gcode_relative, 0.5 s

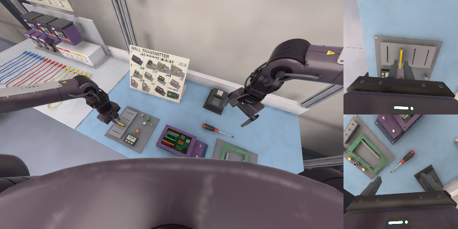R 385 -288 234, 0 0 -100, 87 50 0, 110. L 426 328 82, 0 0 -100, 91 -41 0, 16. Base. Head 0 60. Camera 122 0 694, 49 0 -87, 0 -100 0

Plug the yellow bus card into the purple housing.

T2 G91 G1 X0.5 Y0.4 Z-32.1
